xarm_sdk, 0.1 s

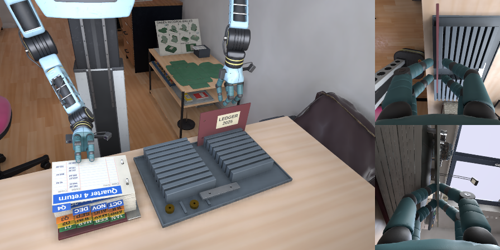R 464 -43 851, 100 9 -2, 1 15 99, 0, tips 18 -6 131, 19 7 131, -19 7 131, -19 -6 130. L 326 454 937, 0 0 -100, 98 18 0, 15, tips 19 16 131, 19 -15 131, -19 -16 131, -19 16 131. Base. Camera 1111 73 1438, -77 23 -59, 25 97 6
right.set_servo_cartesian([464.2, -43.0, 850.6, 91.1, 8.5, 95.5])
right.set_gripper_position(0)
right.move_thumb(18.3, -5.9, 130.7)
right.move_index(18.6, 7.4, 130.8)
right.move_middle(-18.6, 7.0, 131.2)
right.move_ring(-18.6, -6.3, 130.4)
left.set_servo_cartesian([326.4, 453.7, 937.5, -179.8, 0.2, 100.4])
left.set_gripper_position(112)
left.move_thumb(18.6, 15.6, 130.8)
left.move_index(18.6, -15.3, 130.5)
left.move_middle(-18.6, -16.1, 130.8)
left.move_ring(-18.6, 15.5, 130.6)
base.move(0.0, 0.0, 0.0)

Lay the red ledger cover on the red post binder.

right.set_servo_cartesian([464.0, -42.7, 850.7, 91.0, 8.4, 95.6])
right.move_thumb(18.3, 18.2, 115.6)
right.move_index(18.6, -29.5, 101.9)
right.move_middle(-18.6, -30.1, 102.5)
right.move_ring(-18.6, 28.7, 103.4)
left.set_servo_cartesian([324.8, 457.8, 925.5, -179.9, -0.2, 100.4])
left.set_gripper_position(113)
left.move_index(18.6, -15.4, 130.5)
left.move_middle(-18.6, -16.2, 130.7)
left.move_ring(-18.6, 15.1, 130.8)
